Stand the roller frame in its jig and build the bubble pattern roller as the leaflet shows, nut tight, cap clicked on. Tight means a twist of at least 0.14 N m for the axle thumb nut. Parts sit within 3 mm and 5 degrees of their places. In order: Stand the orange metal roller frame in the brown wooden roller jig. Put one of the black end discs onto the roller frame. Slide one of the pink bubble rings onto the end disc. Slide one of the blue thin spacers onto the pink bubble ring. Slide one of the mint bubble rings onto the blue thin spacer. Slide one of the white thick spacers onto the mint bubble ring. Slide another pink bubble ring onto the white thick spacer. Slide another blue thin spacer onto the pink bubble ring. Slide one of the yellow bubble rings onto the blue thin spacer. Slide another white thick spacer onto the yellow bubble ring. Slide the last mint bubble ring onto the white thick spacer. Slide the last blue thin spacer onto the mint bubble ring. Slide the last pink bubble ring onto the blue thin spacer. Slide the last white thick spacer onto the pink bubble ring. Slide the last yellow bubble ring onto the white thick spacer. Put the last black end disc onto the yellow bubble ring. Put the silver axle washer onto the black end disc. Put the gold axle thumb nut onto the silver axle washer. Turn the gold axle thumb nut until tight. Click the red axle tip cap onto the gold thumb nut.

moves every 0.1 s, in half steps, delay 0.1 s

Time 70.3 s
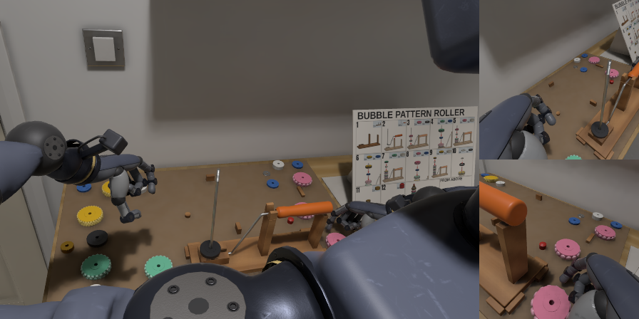C535 R580661400460589477450500586046t512505623i515589623m506544575r490540567l479539559e675583357 L470615369545589491480500402034t515487609i515420611m506456574r490460566l478461559e416570274

hold
hold
R496510497t502503495i500495492
R493516496t502504493
R495516497t501504493i500496492
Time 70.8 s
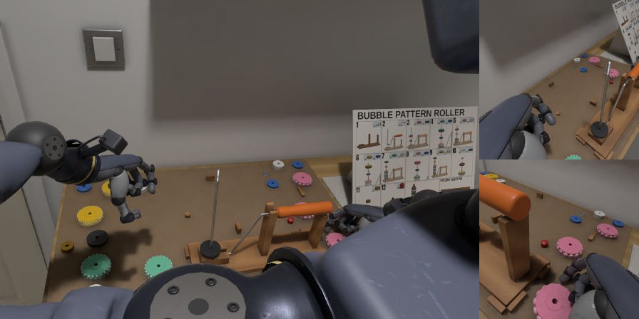C535 R579662400460589477450500587045t514505622i515587622m506544575r490540567l479539559e675584358 L470615369545589491480500402034t515487609i515420611m506456574r490460566l478461559e416570274

R498508500t500506491i500496492
Rt500506492i501495493
R500498500t500505495i500498498
R500482500t500505502i501494502m500500498r500500498l500500499
R500462500t499509503i501488501m500500497r500500497l500500497
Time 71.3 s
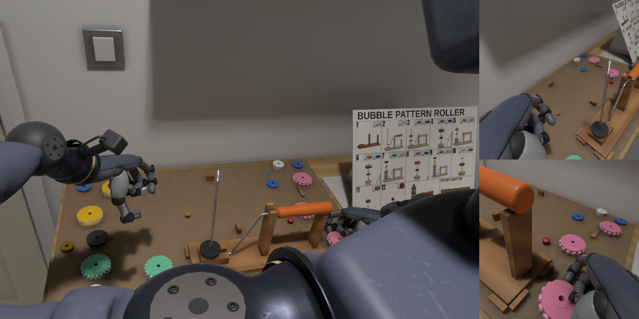C535 R578664399461589477450500587035t516513610i515582610m506544575r490540567l479539559e674586358 L470615369545589491480500402034t515487609i515420611m506456574r490460566l478461559e416570274

R502438502502498500500t500514501i502483498m500500497r500500497
R503420505500496500500t501516498m500500497r500500497l501500497
R508406512500490498500t502517496i502485495m500500497r500500497
R511398518500482500500m500500497r500500497l501501498
R510394520500478500500i502486496m500500497r500500497l500501498
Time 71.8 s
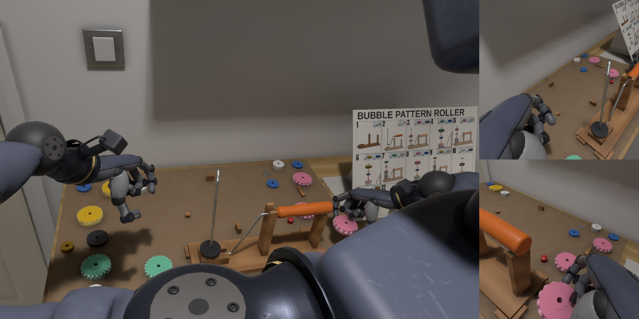C535 R579647401462589476447500585034t515513613i515579612m506544570r490540562l479540556e677577356 L470615369545589491480500402034t515487609i515420611m506456574r490460566l478461559e416570274

R506394522498476500500m500500497l500500498
R489396516498470500500t501515497m500500497r500501497l500500498
R467400512500466502500
R440414506500466502500m500500497l500501498e461514564
R418430502498466500500r500501498
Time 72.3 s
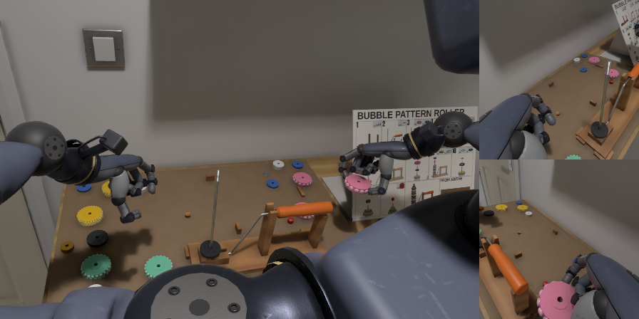C535 R578619405469589468428500569034t516513612i515579612m506544566r490541558l479540552e676574358 L470615369545589491480500402034t515487609i515420611m506456574r490460566l478461559e416570274

R405446495498464500500
R398458490500466500500
R394468487500468500500m500501499r499502499l500501500
R393472487500470500500
R393476487500470502500
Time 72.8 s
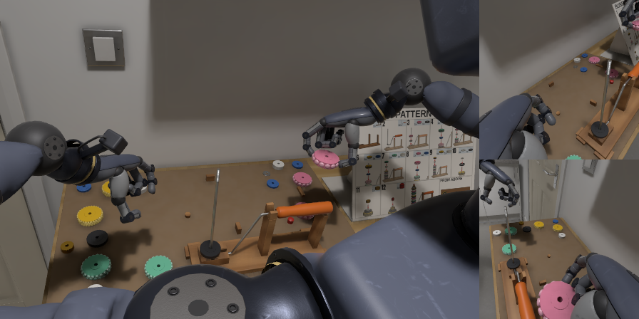C535 R554605403481589459410500544034t516513612i515579612m506544563r490542556l478541551e657579381 L470615369545589491480500402034t515487609i515420611m506456574r490460566l478461559e416570274

R393480485500472502500e392498560
R391480484500472500500
R391480484502472500500
R393480483502472500500
R393480483500472500500
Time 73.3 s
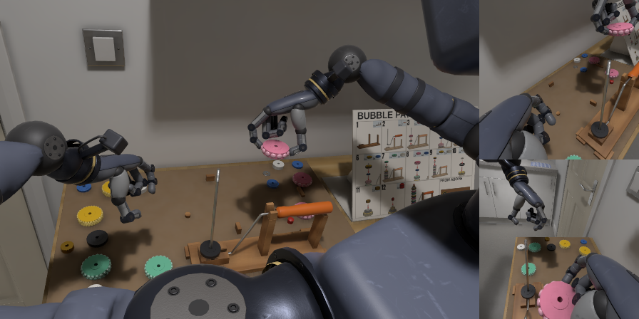C535 R525600399492589455402500518034t516513612i515579612m506545562r490543556l478542551e626579396 L470615369545589491480500402034t515487609i515420611m506456574r490460566l478461559e416570274

R394480481500472500500
R399484476502474502500e381480505
R433490466502482502500e427484500
R473498462
R499502475
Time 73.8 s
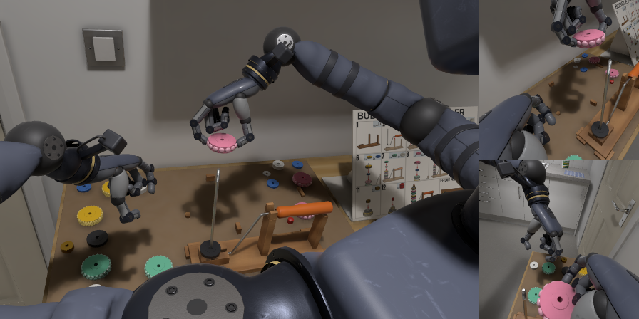C535 R500595392503589455400500494034t516513612i515580612m506545562r490543556l478542551e597575399 L469615369545589491480500402034t515487609i515420611m506456574r490460566l478461559e416570274

R506500491500500500500
hold
R498500500
hold
hold
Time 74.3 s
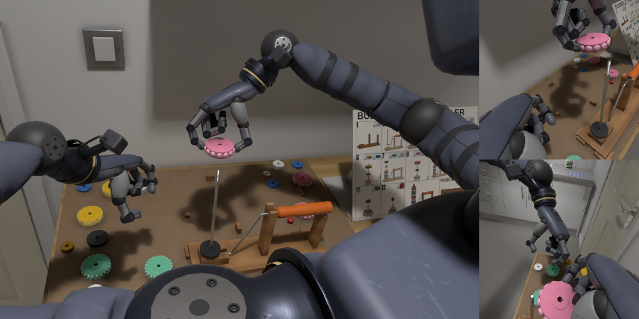C535 R500596389503589455400500493034t516513612i515579612m506545562r490543556l478542551e597576399 L470615369545589491480500402034t515487609i515420611m506456574r490460566l478461559e416570274

R502500482503500496500
R501500464508500491500
R500504457508500491500
R500508461505500493500
R500508471503500495500
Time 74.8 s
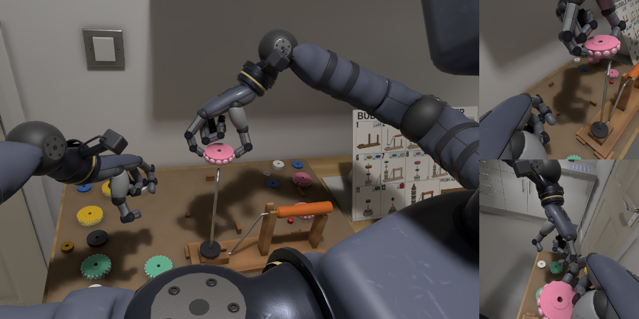C535 R500596383507591458400505493034t516513612i515579612m506545562r490543556l478542551e596574399 L470615369545589491480500402034t515487609i515420611m506456574r490460566l478461559e416570274

R502504482
R502504492
R501506496 L500500500
R500508498
R500508500
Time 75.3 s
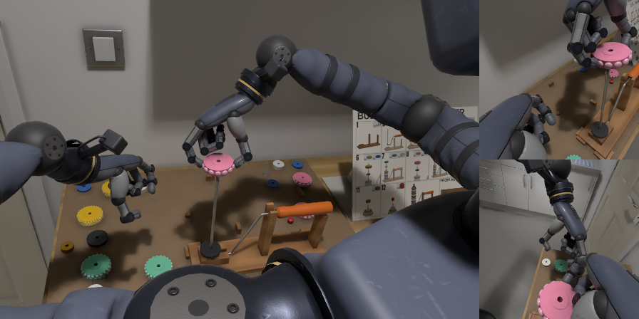C535 R500598379510591460401507493034t516513612i515579612m506545562r490543556l478542551e596574399 L470615369545589491480500402034t515487609i515420611m506456574r490460566l478461559e416570274

R500508502
R500508500
hold
R500502500
hold
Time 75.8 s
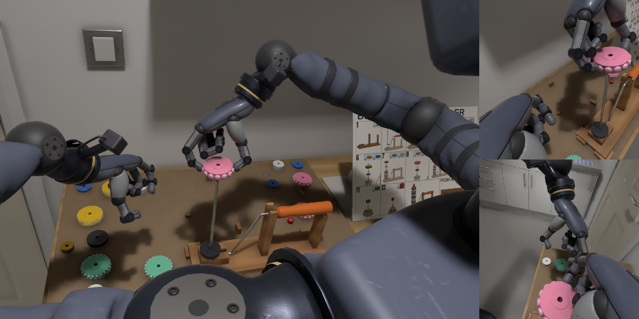C535 R500600379510591460401507493034t516513612i515579612m506545562r490543556l478542551e596575399 L470615369545589491480500402034t515487609i515420611m506456574r490460566l478461559e416570274

hold
R500510500
R500520498
R498524498
R498522500
R498520500
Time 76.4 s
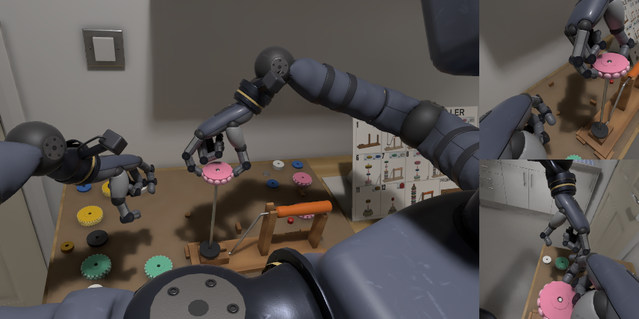C535 R500603379510591459401508493034t516513612i515579612m506545562r490543556l478542551e597577399 L470615369545589491480500402034t515487609i515420611m506456574r490460566l478461559e416570274

R500518500
hold
hold
hold
R500518500499500504500t500513498i502487496e508508500
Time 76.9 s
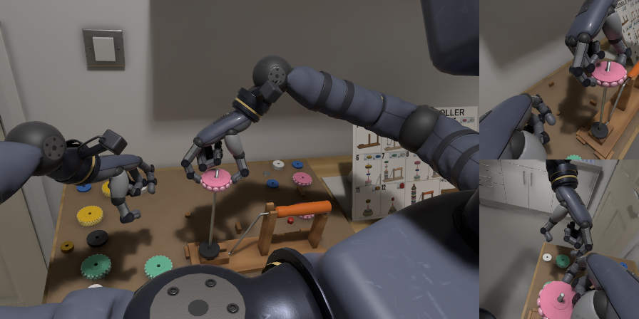C535 R500607379510591459401508493034t516513612i515579612m506545562r490543556l478542551e597579398 L470615369545589491480500402034t515487609i515420611m506456574r490460566l478461559e416570274

R502540500500500508500t500512499i502489497
R504566501500500510500t500511499
R504582501498500508500t500510499i501490498
R502590500499500504500t501510499i501491498
R500590500
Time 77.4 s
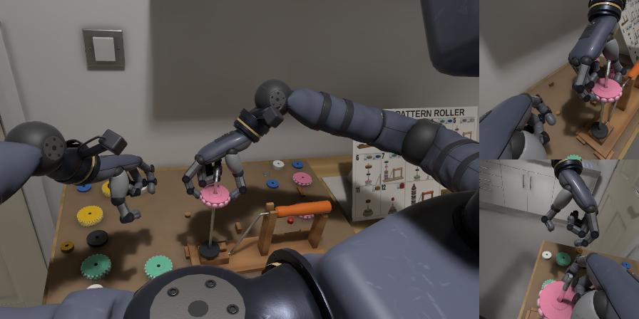C535 R500619379504591459400502493035t515512613i516579612m506545562r490543556l478542551e600587397 L470615369545589491480500402034t515487609i515420611m506456574r490460566l478461559e416570274

R500592498t501509499e505540487
R500590498i501492498e503536486
R502590500
R502586500
R500562500
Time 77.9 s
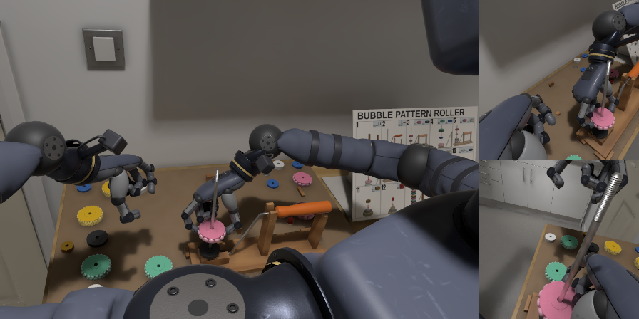C535 R500643379504591459400501493035t515512613i515580611m506545562r490543556l478542551e601599393 L470615369545589491480500402034t515487609i515420611m506456574r490460566l478461559e416570274

R500534500
R500514500
hold
hold
Rt500504500i500496500 L485510515500490500500t500499500i500501500
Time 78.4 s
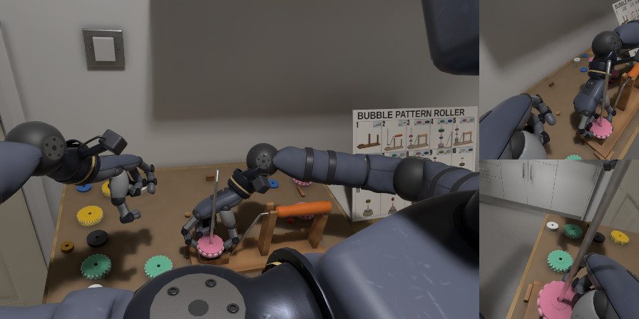C535 R500653379504591459400501493035t516512613i515580611m506545562r490543556l478542551e601604391 L470615369545589491480500402034t515487609i515420611m506456574r490460566l478461559e416570274

Rt499500500i500499500 L467522534500480500500t500496500i500504499m500500499r500500499l500500499
Rt500498502i500501502 L449534551498472500500t500499500i500501500m500500501r500499500l501500500
R502500502t500498504i500502505 L439542561500466500500t500497500i500502499m500500499r500500499l501500499
R501492515t500497507i500503507 L433546568500464502500t500495499i500505499m500500497r500500497l500500497
R498478528t500496507i500504508m500499503r500499502l500499501 L431546568500462502500t501494499i501506498r500500497l500500497e500504539
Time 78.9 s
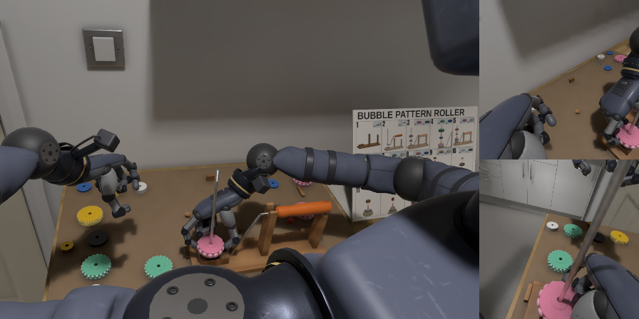C535 R500653379504591459400501493038t515510615i515582614m506545562r490543556l478542551e601604391 L460622379546589500499500400031t515484609i516422610m506456574r490460565l479461559e416572278

R498458551t500497504i500504505m500499506r501496503l501498505 L431546568502462502500m500500497r500500497e502506541
R504440564500502502500r500499505l500499503 L431544570502462500500t501502498i500497499m500500503r500500502l500500502
R521422547500510502500m500500506r500499503l501498505 L433546570500462500500r500500502l500500502
R539410518498518500500i500501500m500500506r500501505l501499504e555454519 L433546570500460502500i500497499r500500503
R555404493498522500500e576452515 L435544569502460502500r500500502l500500502
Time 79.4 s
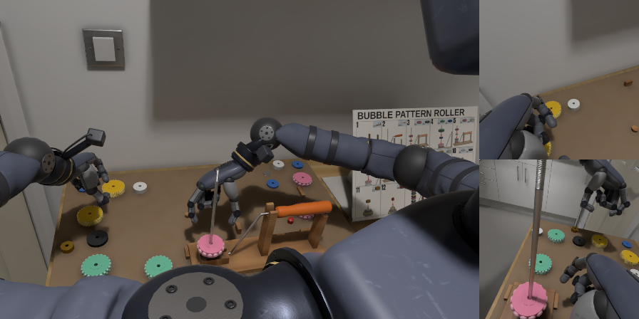C535 R502640391502591459400500496044t515506621i515587622m506544569r490541560l478540555e602597394 L441634398544589514532499405026t516481607i516425608m506456573r490460564l479461558e417575290

R561406480498524500500m500500503r500501503l500500502e582454508 L435544569502462502500
R562410478498526502500r500500502e586456501 L433546568502462502500
R561418482498530502500l500500501 L431546570502460502500
R557438489498534502500r500499501 L431546570500460502500
R554462496496536501500r500499501 L436544567500462502500
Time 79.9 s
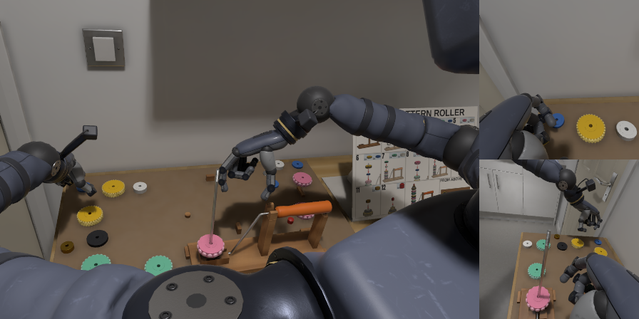C535 R517616387491591459402499520044t515506621i515588622m506544574r490541565l478539559e623585396 L423646416536589528563500422028t517482607i516424607m506456574r490460566l478461560e421581306

R546486503496538501500 L450534555502470502500
R539504508496538499500 L464524538502478500500
R535514511496538499500 L480512520
R530518512498536500500
R525516509498530502500 L500500502500498502500
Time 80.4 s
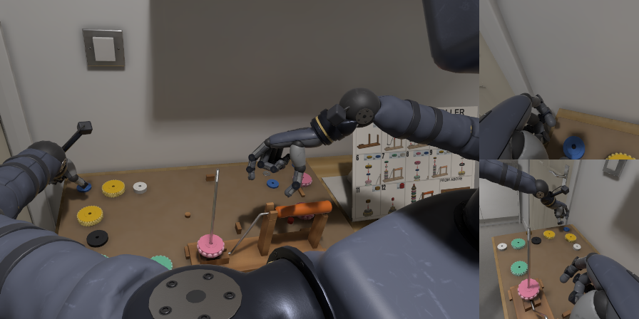C535 R528613389477590462415500553044t515506621i515588622m506544574r490540566l479539559e640582391 L411654429529589536579499438028t517482607i516424607m506456574r490460566l478461560e429587320

R517510507500520502500
R509506504500510500500
hold
hold
hold
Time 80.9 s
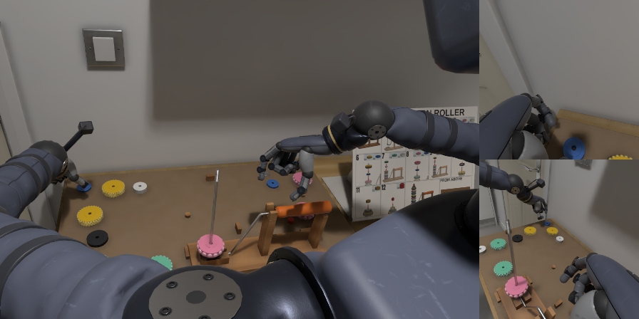C535 R532615390470589466425500566044t515506621i515588622m506544574r490540566l479539559e645583388 L411654429528589536579500439028t517482607i516424607m506456574r490460566l478461560e430587321

L505518507
L511538515
L516550520e529522530
L515546519e529520530
L509536514
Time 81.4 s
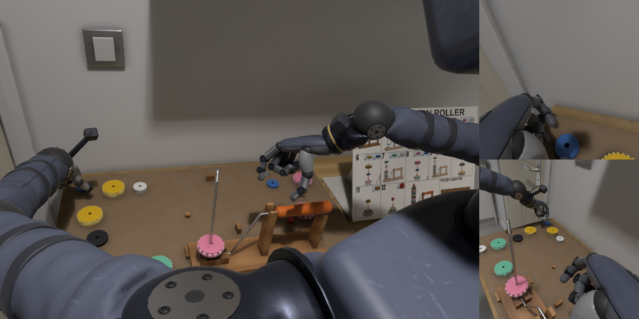C535 R531615390470589466425500566044t515506621i515588622m506544574r490540566l479539559e645583388 L413661432528589536579500439028t517482607i516424607m506456574r490460566l478461560e433591325

L507524507
L503510505
hold
Lt499500500
Lt498500500
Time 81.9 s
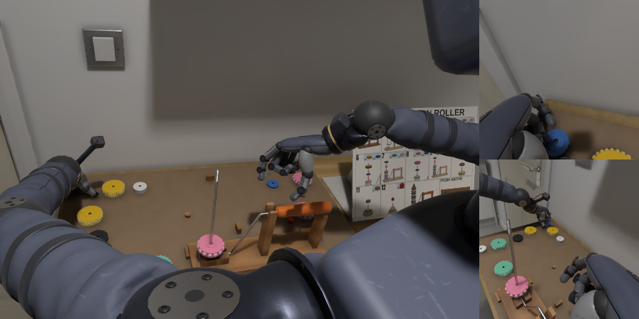C535 R532615390470589466424500566044t515506621i515588622m506544574r490540566l479539559e645583388 L415666434528589536579500439028t517482607i516424607m506456574r490460566l478461560e437594329

Lt500495500i500504501
hold
Li500505500
Li500505500
Lt500499500i501505500
Li500502500
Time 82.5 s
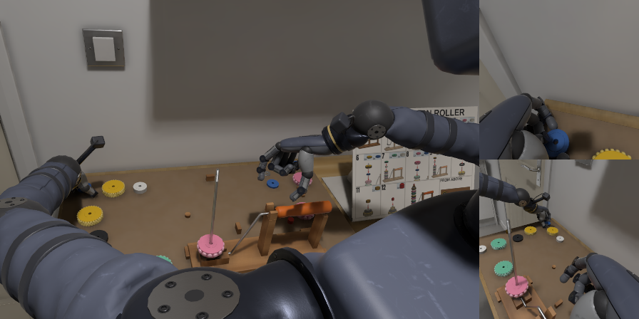C535 R531615390470589466424500566044t515506621i515588622m506544574r490540566l479539559e645583388 L415666434528589536579500439020t517478607i517430608m506456574r490460566l478461560e437594329

Lt499500499i500502499m500500499r500500499l501500499
Lt500497499i501504498m500500497r500500497l501500497
L500498500t500494498i501507497
L500484498i501506498m500500497r500500497l501500497
L500462498t500493498i501508498m500500497r500500497l500500498
L507438493502504500500t500493498m500500497r500500497l500500498
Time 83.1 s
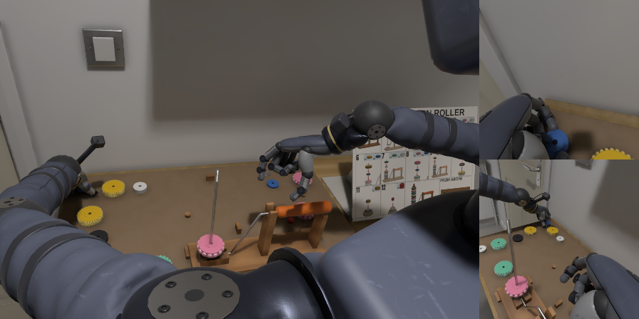C535 R531615390470589466424500566044t515506621i515588622m506544574r490540566l479539559e645583388 L415665434528589535579500439018t517477606i517432607m506456571r490460563l479461557e436593328

L519424485502510500500i501508498m500500497r500500497l500500498
L538424471500518500500m500500497r500500497l500499498
L559432459500526498500e456456444
L571438451500532498500m500500497r500499498l500499498
L576442448498534500500
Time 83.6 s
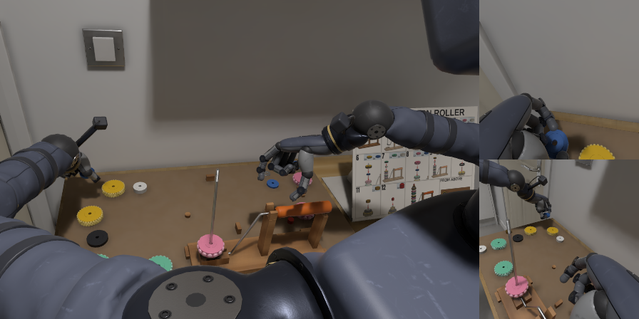C535 R531615390470589466424500566044t515506621i515588622m506544574r490540566l479539559e645583388 L423648428531589533572501430017t517476607i517433607m506456566r491460559l479460553e426584317

L576442448498534500500
L576442448498534498500t500493497m500499498r499499499l500499499
L576442448500534498500
L576442448500534498500
L576442448498534498500r500499499e488470467
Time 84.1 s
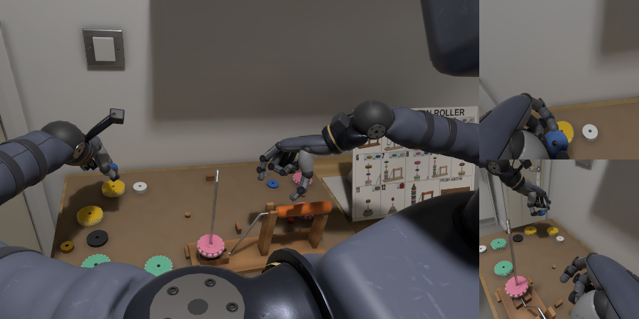C535 R531615390470589466424500566044t515506621i515588622m506544574r490540566l479539559e645583388 L443633414539589522548501412017t517476607i517433607m506455563r490459557l478459552e420576304

L578442448498534500500
L578440448500534500500
L578442448498534498500
L575442450498534498500
L575442450498534498500
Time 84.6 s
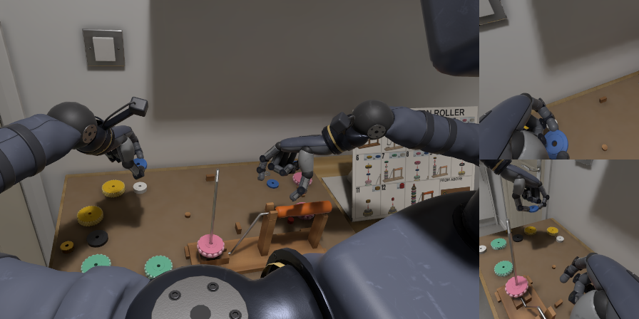C535 R531615390470589466424500566044t515506621i515588622m506544574r490540566l479539559e645583388 L463617400544589509520500402017t517475607i517433607m506455563r490458556l478458551e418570296

L575440450500534500500
L578440448500534500500
L581442451498534498500
L579450453498530498500e504478513
L568468467500520500500e504484519
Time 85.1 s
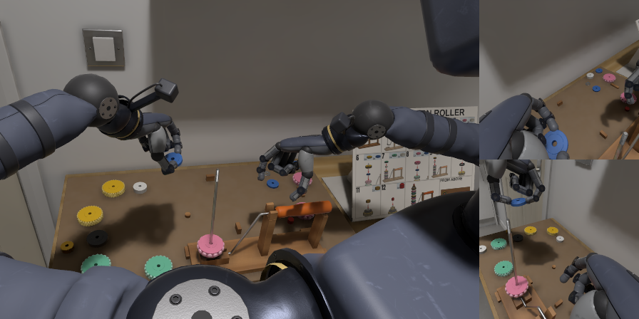C535 R531615390470589466424500566044t515506621i515588622m506544574r490540566l479539559e645583388 L483602386545589496490500400017t517475607i517433607m506455563r490458556l478458551e417567295

L551490482500510500500e504494519
L530500492t501494497i501506499r500499499
Lt500497498i500503500
L500500500498500498500t500498498m500500501r500499500
Lr500500501
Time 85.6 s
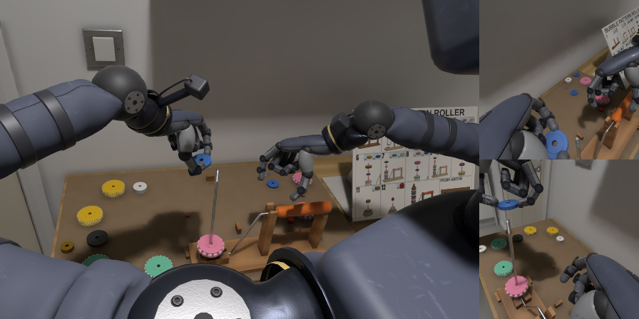C535 R531615390470589466424500566044t515506621i515588622m506544574r490540566l479539559e645583388 L495598381544589492481500402017t517475607i517433608m506455563r490457556l478458551e418564298

Lm500500502r500500502l500500501
L502500498502500502500
L515498497502498509500
L528496493503498517500
L534496493504498519500
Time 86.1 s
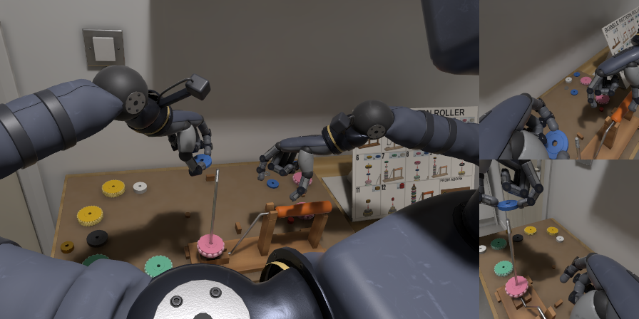C535 R531615390470589466424500566044t515506621i515588622m506544574r490540566l479539559e645583388 L495598381543590492481500402017t517475607i517432608m506455565r490457558l478458552e418564299

L532500494505498517500
L524502495
L513504496
L505506497
L502508498500500500500
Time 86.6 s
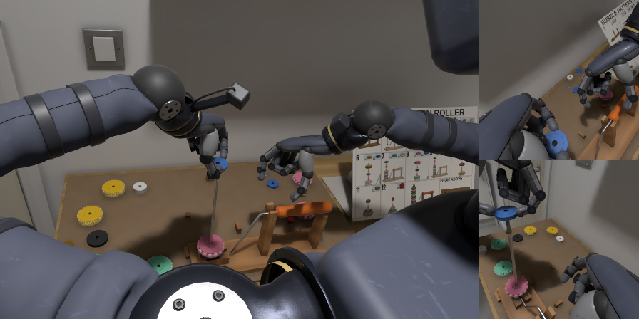C535 R532615390470589466424500566044t515506621i515588622m506544574r490540566l479539559e645583388 L502598379532594495483501402017t517475607i517432608m506455565r490457558l478458552e420561306

L500508500
L500508500
L500508500
L500506500
L500504500
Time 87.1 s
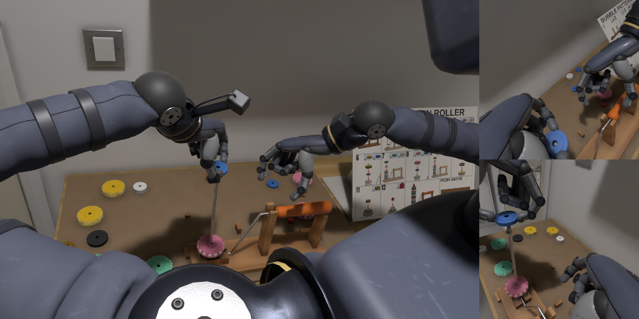C535 R531615390470589466424500566044t515506621i515588622m506544574r490540566l479539559e645583388 L502600379532595495483501402017t517475607i517432608m506455565r490457558l478458552e420562306

hold
hold
hold
L500510498
L500520498
L498524498
